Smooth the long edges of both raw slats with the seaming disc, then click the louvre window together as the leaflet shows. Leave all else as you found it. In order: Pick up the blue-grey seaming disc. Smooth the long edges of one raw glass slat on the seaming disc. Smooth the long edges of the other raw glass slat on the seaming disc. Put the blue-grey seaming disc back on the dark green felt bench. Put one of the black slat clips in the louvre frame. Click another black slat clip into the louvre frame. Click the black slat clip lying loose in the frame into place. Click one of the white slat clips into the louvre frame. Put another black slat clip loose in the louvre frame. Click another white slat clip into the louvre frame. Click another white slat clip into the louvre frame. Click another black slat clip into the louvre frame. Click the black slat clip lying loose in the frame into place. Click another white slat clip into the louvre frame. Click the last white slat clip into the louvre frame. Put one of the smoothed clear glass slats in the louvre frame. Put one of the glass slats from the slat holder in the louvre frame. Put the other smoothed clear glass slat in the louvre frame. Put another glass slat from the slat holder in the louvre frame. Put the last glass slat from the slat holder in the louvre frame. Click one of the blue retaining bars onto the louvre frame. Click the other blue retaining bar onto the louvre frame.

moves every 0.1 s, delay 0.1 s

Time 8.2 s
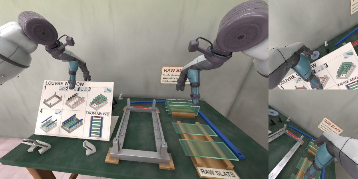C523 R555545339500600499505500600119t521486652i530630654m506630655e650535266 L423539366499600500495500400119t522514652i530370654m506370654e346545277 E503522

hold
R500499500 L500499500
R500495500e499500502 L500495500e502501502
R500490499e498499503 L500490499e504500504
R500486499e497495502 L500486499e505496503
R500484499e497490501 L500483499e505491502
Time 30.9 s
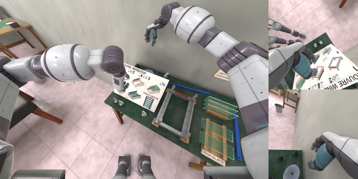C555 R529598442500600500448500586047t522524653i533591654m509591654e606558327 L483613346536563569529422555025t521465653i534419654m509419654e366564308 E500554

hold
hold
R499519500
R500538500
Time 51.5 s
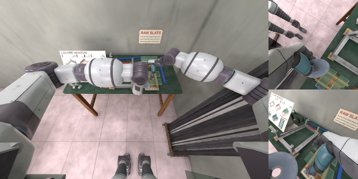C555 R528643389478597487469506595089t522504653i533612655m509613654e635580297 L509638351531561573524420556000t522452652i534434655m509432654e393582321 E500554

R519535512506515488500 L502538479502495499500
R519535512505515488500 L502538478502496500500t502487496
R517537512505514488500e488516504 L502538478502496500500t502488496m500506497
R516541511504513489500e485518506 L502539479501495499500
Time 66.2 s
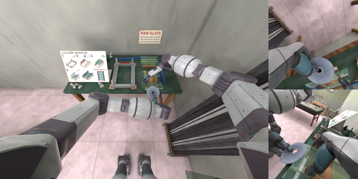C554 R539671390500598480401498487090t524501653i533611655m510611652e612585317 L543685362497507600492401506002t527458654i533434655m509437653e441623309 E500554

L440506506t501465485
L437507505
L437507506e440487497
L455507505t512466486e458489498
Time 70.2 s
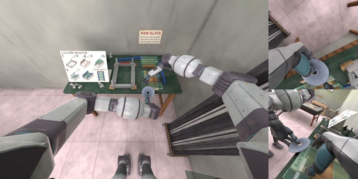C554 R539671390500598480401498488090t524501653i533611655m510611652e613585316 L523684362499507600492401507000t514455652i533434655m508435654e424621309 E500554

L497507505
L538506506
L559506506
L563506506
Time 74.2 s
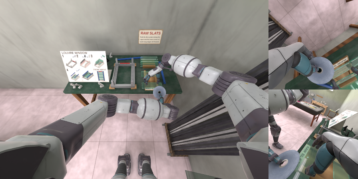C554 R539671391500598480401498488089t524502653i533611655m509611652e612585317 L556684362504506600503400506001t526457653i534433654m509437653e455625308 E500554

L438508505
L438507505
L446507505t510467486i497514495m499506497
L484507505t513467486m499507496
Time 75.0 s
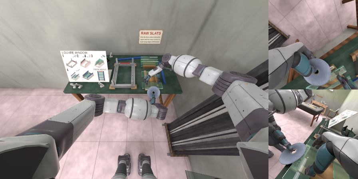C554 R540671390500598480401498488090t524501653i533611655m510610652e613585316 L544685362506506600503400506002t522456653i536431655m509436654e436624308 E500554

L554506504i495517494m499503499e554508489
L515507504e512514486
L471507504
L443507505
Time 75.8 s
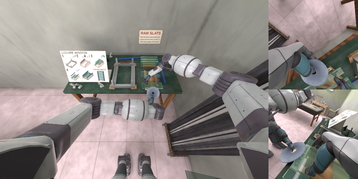C554 R539671390500598480401498488090t524501653i533611655m510611652e613585316 L533684361507507599503400507001t514455652i537432655m508435655e431627304 E500554

L528507505
L556506505t515466486i493517493
L563505506
L562506505m499503498
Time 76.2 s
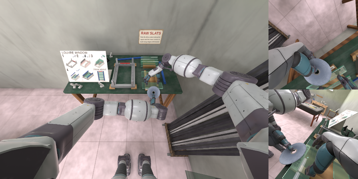C554 R539671390500598480401498488090t524501653i533611655m510611652e612585316 L547685362506506600503400506002t523457653i534433655m509437654e442628304 E500554

L552506503e554505490
L513506504e513510487
L470507504t502464484m500502499
L442508506
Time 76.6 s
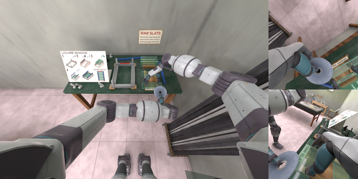C554 R539671391500598480401498488089t524502653i533611655m510611653e611585317 L556684362505506600504400506001t524457653i533433655m508437653e454631301 E500554

L436508505
L436507506
L445507506t514466485m500505497
L484507506
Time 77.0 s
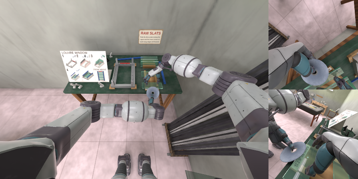C554 R539671390500598480401498488090t524501653i533611655m510611652e612585317 L531684362507507600504400507000t515455652i533433655m508434654e425630300 E500554

L527508506
L555507505t515466485i497517493m499506497
L563506506
L563506505t504465485m500503499
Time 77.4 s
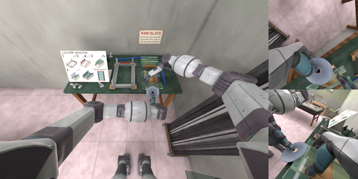C554 R540671390500598480401498488090t524500653i533611655m510610652e613585317 L544685362506506600503400506001t528457653i534433655m508436653e435632300 E500554

L558507504
L537507504t498465485i496515494m500501500
L516507504
L503507505t495465485m500502499
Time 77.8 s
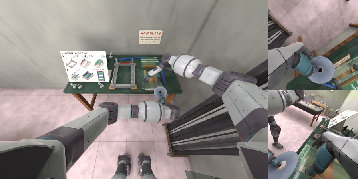C554 R539671390500598480401498488090t524501653i533611655m510611652e612585317 L562685362504506600504400506001t531457653i534434654m508437654e457632299 E500554

hold
L497507505t494465485
L478507505e476498506
L456508506t493465485e454498507
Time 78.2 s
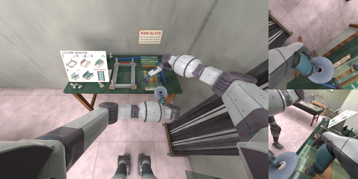C554 R539671390500598480401498488090t524501653i533611655m510611652e612585317 L561684362504506600503400506001t529457653i533434654m509437654e458632299 E500554

L441508506e441498506
L437508505
L437507505t510467486m499506497
L445506506
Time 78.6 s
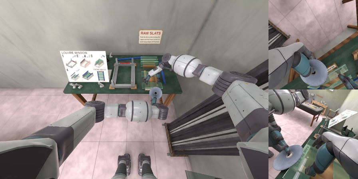C554 R539671390500598480401498488090t524501653i533611655m510611652e613585316 L536684361507507600503400507000t511454651i534433654m509434655e431631300 E500554

L484507506t515467487
L528507505
L556506505t516467487
L562505506
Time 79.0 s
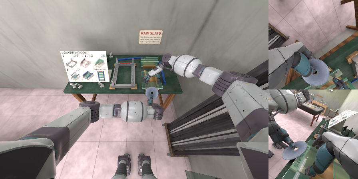C554 R540671390500598480401498488090t523500653i533611655m510610652e613585316 L538685362507507600503400506001t518455652i534432655m508435654e430631300 E500554

L562506505
L554507504t502465485m500502499
L515507504
L470507504
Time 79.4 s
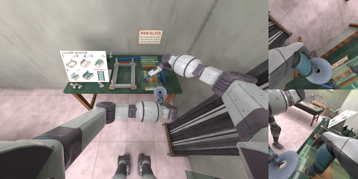C554 R539671390500598480401498487090t524501653i533611655m510611652e612585317 L559684362505506600503400506001t524456653i533434654m508436654e454632299 E500554

L442507505e443498506
L436508505m500505498e439496504
L436507507e441494501
L446507506t511466486m499506497e450494498
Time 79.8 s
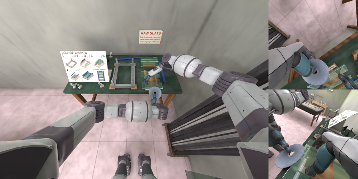C554 R540671390500598480401498488090t524501653i533611655m510611652e613585316 L537684362507507600503400506000t514454652i534433654m509434655e431631300 E500554

L484507505
L527508505t515467486m499508496
L555507505
L563506506m500506497
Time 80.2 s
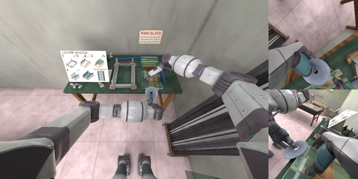C554 R540671390500598480401498488090t523500653i533611655m510610652e613585316 L541685362507506600503400506001t522455653i534433655m508436654e436632300 E500554

L562507505
L555506503497499501500
L532503502502500500500
L506501501508500500500
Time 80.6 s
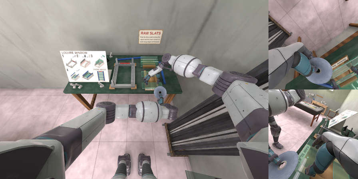C554 R539671390500598480401498488090t524501653i533611655m510611652e612585317 L561684362505503600503400503000t525455653i533435654m509436654e456632299 E500554

L490500501511501499500
L488498500512501499500
L487496499514501498500t502469486m499507497e489500501
L489497495514501498500t501473488i497513495m499507497
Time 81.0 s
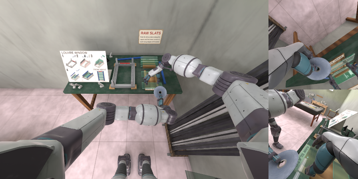C554 R540671390500598480401498487090t524501653i533611655m510611652e613585316 L557681360506485599501401484000t525452652i533434655m509434655e452633298 E500554

L494502482509500499500
L498508466503500500500
L500510459499500501500t500476490i498513495m500506497
L498509464496500501500t500479492i498511496m500505498
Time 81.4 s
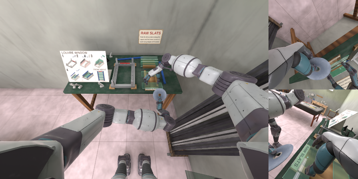C554 R539671390500598480401498487090t524501653i533611655m510611652e612585316 L555682349507477597501403477000t524451652i534434655m508434655e450636294 E500554

L496504480491502502500t500476490i498512496m500507497
L494501495485503503500t500473488i497513495m499509496
L493497505482504503500t501470486i497515494m499511494
L492497506481504503500i496514494e482491513
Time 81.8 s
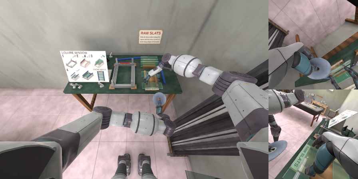C554 R539671390500598480401498487090t524501653i533611655m510611652e612585316 L553683343510491599503400491000t524451652i534434655m508433655e446637293 E500554

L492497506481504504500t500471486
L492497507481504504500m499510495
L493497507481504504500
L493497507481504504500
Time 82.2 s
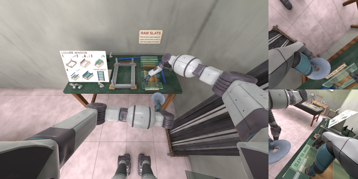C554 R539671390500598480401498487090t524501653i533611655m510611652e612585316 L549682344516521596508402520000t523451652i534433655m508433655e437633299 E500554

L493497508480504504500
L493497508480504504500
L492497509481504504500
L493497509481504503500
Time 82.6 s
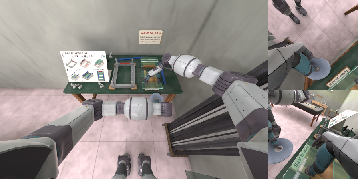C554 R539671390500598480401498487090t524501653i533611655m510611652e612585316 L546681345520546586515412544000t523451652i534433655m508433655e434628303 E500554

L493497509480504503500t500472487i497515494m500510495
L494498508481503504500
L496499507488502503500
hold
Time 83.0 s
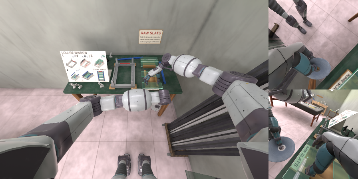C554 R539671390500598480401498487090t524501653i533611655m510611652e612585316 L543680346521566572521425562000t523451652i535434655m508433655e433625307 E500554

Lt498474489i496512495m500509496
Lt497481492i497509496m500506497
hold
L501502503499500500500i498510496m500507497
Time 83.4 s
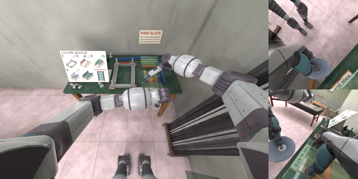C554 R539671390500598480401498487090t524501653i533611655m510611652e612585316 L543680346521566572521425563000t523451652i534433655m509432655e433625307 E500554

L503503501503499499500
L505504498510496497500
L507506495515494496500t497480491m499509495
L507507495517494496500t498480492m499510495
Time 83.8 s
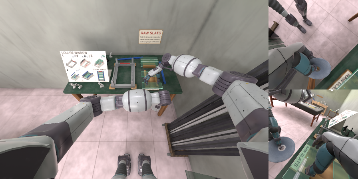C554 R539671390500598480401498487090t524501653i533611655m510611652e612585316 L544680345519557580516418554000t522451652i535433655m509432655e433627305 E500554

L508506497518494496500t498477490i496512495m499511494
L508507499518494495500t499474489i496513495m499512494
L508508502518494495500t499473488i496514495m498513494
L508508505518494495500i496515494
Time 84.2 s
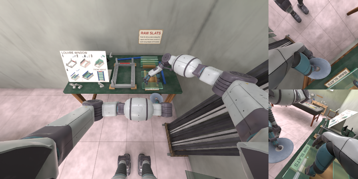C554 R539671390500598480401498487090t524501653i533611655m510611652e612585316 L547681345515536592508407536000t522450652i534433655m510432655e435630301 E500554

L508509507518494496500
L508510508517494496500
L507508512515495496500
L506504517512496497500
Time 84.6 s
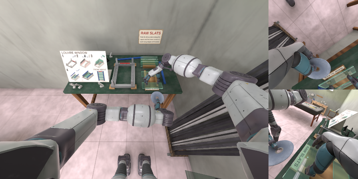C554 R539671390500598480401498487090t524501653i533611655m510611652e612585316 L549682348508509599499400509000t522451652i534434655m508432655e440634297 E500554

L503501522507497498500
L502497526503499499500
L501500526499500501500t499476490i497513495m500512494
L501508520496500502500t498482493i498510496m500509496
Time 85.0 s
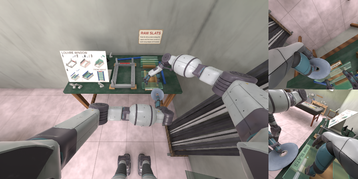C554 R539671390500598480401498487090t524501653i533611655m510611652e612585316 L550681356505502600497400502000t522451652i534434655m508432655e442634298 E500554

L501515515494499504500
L501518514494498504500t498480492m499509496
L511516513494499504500t499475490i497512496m499508496
L531512511t500471488i496516494m500508496
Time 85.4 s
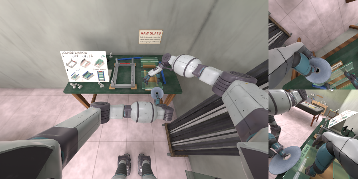C554 R540671390500598480401498488090t523501653i533611655m510611652e613585317 L551685361504507600502400507002t521455653i535430656m508436654e447633300 E500554

L524507508t500468486i495519492m500506496
L489507507t498467486i495520492m500505497
L454508507495500502500i495517493
L438508507t504468487i495517493m499510494
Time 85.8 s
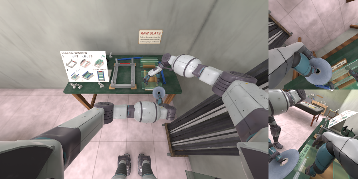C554 R539671390500598480401498488089t523502653i533611655m510612652e612585317 L549686361504507600502400507001t515456652i535433655m509436653e444633299 E500554

L461506506t512468487
L507506506
L546505506t517468488m497511493
L561505506
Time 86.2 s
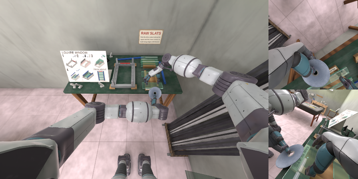C554 R540671390500598480401498488090t523500653i533611655m510610652e614585316 L546686361505508600502400508002t517457653i534433655m510437653e438632299 E500554

L537505506
L491506505t504465486m500508495
L452506506e455497505
L437506506e441496505
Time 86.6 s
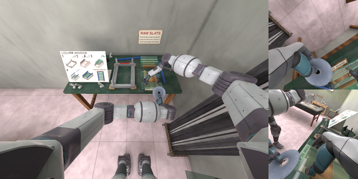C554 R539671390500598480401498487089t523502653i533611655m510612653e611585317 L552686361504508600502400507001t519458653i534434654m508438652e450633299 E500554

L449505505500499500500
L475503504506499499500t513466487i496515494m499509495
L496500502510499498500
L504498501512499498500
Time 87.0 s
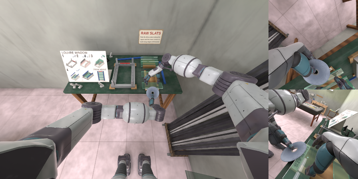C554 R539671390500598480401498487090t523501653i533611655m510611652e613585316 L538684361505498600500400498000t517455652i532438653m508436653e432633298 E500554

L505497500513499497500t512468487i499510496m500511494
L505496499514500496500
L504499489511500497500i498512495m499513493
L503505473506500499500
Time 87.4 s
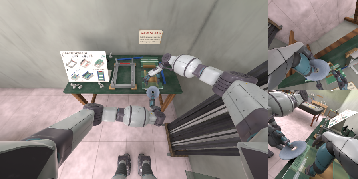C554 R539671390500598480401498487090t524501653i533611655m510611652e613585316 L539681359504479598496402479000t520454652i534437654m509435653e434635295 E500554

L502509460501501500500e500511486
L501508460498501501500t508473489i497511496m500512494e499510487
L501505470494501502500t507478492i497509497m501509496e496506491
L502501484488502503500t507475490i497510495m501511494e494500498
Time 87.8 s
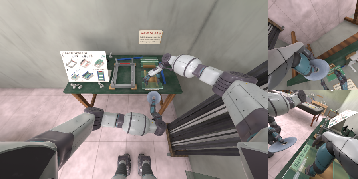C554 R539671390500598480401498487090t524501653i533611655m510611652e612585316 L540683343506481598497402481000t521454653i534436654m508435653e434638290 E500554

L502498495483504504500t507472488i496512494m500512493
L503496500481505504500t506471488i496513494m499513493
L503497502481505504500
L503496504481505504500
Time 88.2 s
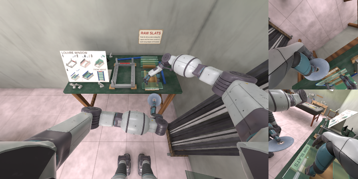C554 R539671390500598480401498487090t524501653i533611655m510611652e612585316 L541683340513505599501400505000t522453653i532435654m511436653e430636293 E500554

L503496505481505505500
L503496506481505505500
L503497508480504504500
L503498510480504504500
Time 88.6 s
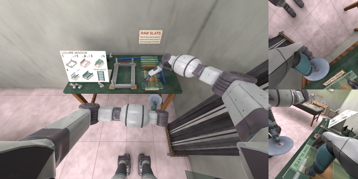C554 R539671390500598480401498487090t524501653i533611655m510611652e612585316 L541682341518532593508405531000t523453653i532435654m511436653e429632298 E500554

L504497512481505505500
L504498513481505505500
L504498514480505504500
L504498515480505504500
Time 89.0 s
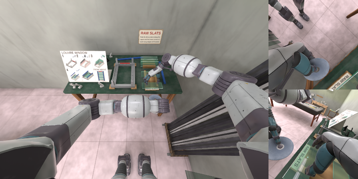C554 R539671390500598480401498487090t524501653i533611655m510611652e612585316 L543681344521556580517417553000t523453653i532435654m511436653e431627304 E500554

L503499513484504503500t504471488m496513493
hold
L501502504
Li498514494m501511494
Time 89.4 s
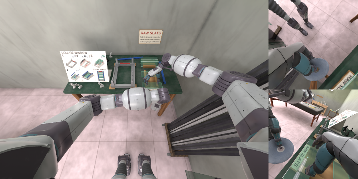C554 R539671390500598480401498487090t524501653i533611655m510611652e612585316 L543681346522567571520426564000t522453652i532435654m506436653e433625307 E500554

Lt503477492i499511496m502508496
Lt502481493i499509496m501507496
Lm499509495
L501504504i498509497m498509495
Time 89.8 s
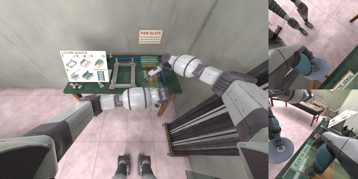C554 R539671390500598480401498487090t524501653i533611655m510611652e612585316 L543681346522567571520426564000t523453653i534434654m509435653e433625307 E500554

L501505505
hold
hold
hold
R503511496 L493489499498494503500
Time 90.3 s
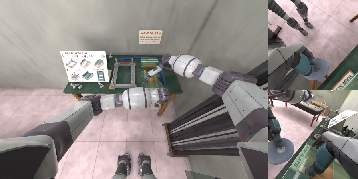C554 R539671390500598480401498487090t524501653i533611655m510611652e612585316 L543682347522567571520426564000t522453653i534435655m508435653e433625307 E500554

R503498496 L486477497496488505500
R503496493 L484469500495485506500t500479492i498509496
R501498490 L483469504495485506500t501476490i497511495m500510494e505485512
R500508490 L482471508495485507500t501473489i497512495m500512494e503472522
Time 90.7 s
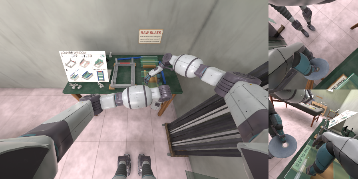C555 R540669386500598478401497487087t521504653i533611655m509611654e615584312 L537672344507571570514430570000t522453653i534435655m508435653e433621307 E500554

R499518494m500501500 L482476512495485506500t501472488m499513493e501464528
R499524499 L488488518496489504500e500466526
R500526499 L493501522497494503500e501473520
R502527497t497501500 L497510523t501475489i497511495m500511494e502485513
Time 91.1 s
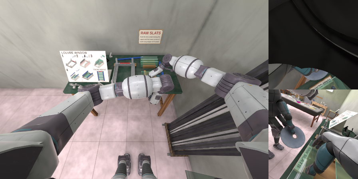C555 R540671387500598479401497488088t525502653i533611655m510611653e614585314 L530663351491574566506434575000t522453653i534435655m507435653e434609320 E500554

L500511523500499500500t500481493i498508497m500508496e502494507
Rt495504501m498502503 L501509516506500500500
R504526497m498503503 L501506509513501500500t500479492m499509495
Rt494505501 L501504503517502500500t500476490i497510496m500511494
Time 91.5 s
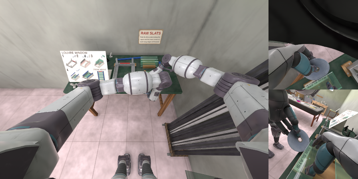C554 R539671388500598479401498487089t525501653i533611655m510610652e614585315 L530666358489573568506432574000t522453653i534435655m508435653e434607322 E500554

Rt493505501m497503504 L501503503518502499500t499481493i498508497m500508496
Rm497504504 L501502504518502499500
Rt493506500 L501503504518502500500
Rt492506500 L501503504518501500500t499479492
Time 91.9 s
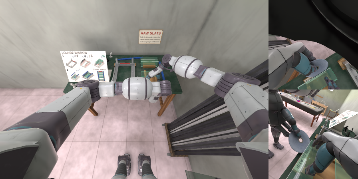C554 R540671388500598480401497488088t524502654i533611655m509610654e615585315 L530666359491551585507415552000t521455653i534435655m508435653e432607321 E500554

Rt492506500 L500504505518501500500e498509493
Rt492506500m498505503 L500504506518502499500t500475490i498509497m499510495e498510492
Rt491506500 L497504506517502500500t500471488i498510496m499512494
L483502507512501500500t501468486i497512495m499514493
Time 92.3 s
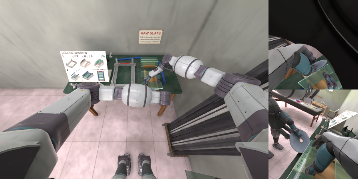C554 R540671388499598480401497488088t523503654i533611655m509611654e615585315 L530666359493532594508406533001t521456654i534435655m508434653e431610319 E500554

Rt491507499m498505503 L467500507t501469487
L456499508m500514493
Rt490505499 L460499508
Rt489505500 L494500507
